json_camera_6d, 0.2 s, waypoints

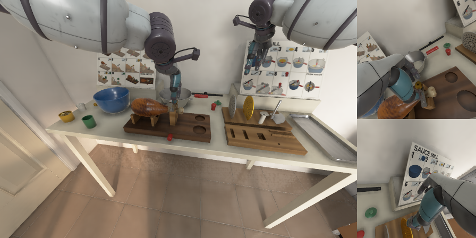R 369 -249 591, 1 81 59, 77 -38 51, 59, tips 21 4 153, 21 112 155, 9 54 93. L -16 -99 534, 2 81 59, -8 59 -80, 35, tips 22 -30 153, 34 -85 154, 9 -85 154. Base. Head 0 36. Camera 393, 0 -80 -59
{"right": {"position": [0.369, -0.249, 0.591], "rotation": [-0.636, -0.449, 0.627, 0.771, -0.382, 0.509], "gripper": 0.059, "thumb": [0.021, 0.004, 0.153], "index": [0.021, 0.112, 0.155], "middle": [0.009, 0.054, 0.093]}, "left": {"position": [-0.016, -0.099, 0.534], "rotation": [0.996, 0.037, -0.077, -0.084, 0.592, -0.802], "gripper": 0.035, "thumb": [0.022, -0.030, 0.153], "index": [0.034, -0.085, 0.154], "middle": [0.009, -0.085, 0.154]}, "base": [0.000, 0.000, 0.000], "head": [-0.001, 0.637]}

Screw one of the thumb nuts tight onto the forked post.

{"right": {"position": [0.368, -0.250, 0.592], "rotation": [-0.637, -0.449, 0.627, 0.771, -0.381, 0.510], "gripper": 0.059, "thumb": [0.022, 0.004, 0.153], "index": [0.021, 0.112, 0.155], "middle": [0.009, 0.054, 0.092]}, "left": {"position": [-0.015, -0.100, 0.536], "rotation": [0.920, -0.237, 0.311, 0.391, 0.546, -0.740], "gripper": 0.034, "thumb": [0.022, -0.029, 0.153], "index": [0.034, -0.085, 0.154], "middle": [0.009, -0.085, 0.154]}, "base": [0.000, 0.000, 0.000], "head": [0.001, 0.637]}
